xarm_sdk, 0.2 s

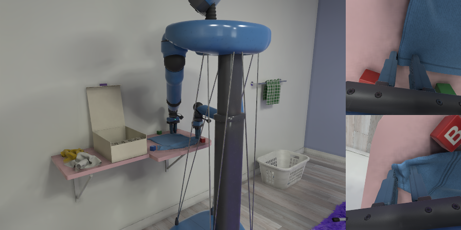R 330 -185 16, 0 0 -100, -50 87 0, 25. L 553 -124 15, 0 0 -100, 0 100 0, 25. Base. Camera -958 1027 556, 78 -59 -21, -61 -79 -1
right.set_servo_cartesian([330.3, -185.0, 15.5, 179.9, 0.2, -150.0])
right.set_gripper_position(229)
left.set_servo_cartesian([553.1, -123.7, 14.8, -179.9, -0.1, -180.0])
left.set_gripper_position(230)
base.move(0.0, 0.0, 0.0)

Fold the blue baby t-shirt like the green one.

right.set_servo_cartesian([330.3, -184.6, 14.6, 180.0, 0.1, -149.9])
right.set_gripper_position(193)
left.set_servo_cartesian([554.0, -124.1, 13.9, -179.9, -0.1, -180.0])
left.set_gripper_position(194)
base.move(0.0, -0.1, 0.0)
